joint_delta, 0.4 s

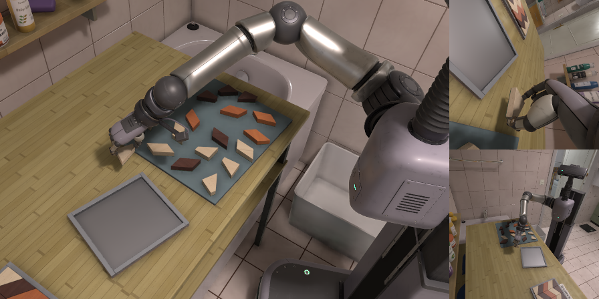R joints 112 24 52 81 -95 -31 17, 640 -42 868, 23 -21 -95, 73 68 3, 26, tips 12 11 105, 13 62 105, 5 37 53, -9 36 48. Torso joints 686. Base. Camera 350 564 1618, 6 -66 -75, -98 -18 8

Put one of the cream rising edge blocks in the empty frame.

R396301583258602478357485t500512499i501488498m500500501r500500500
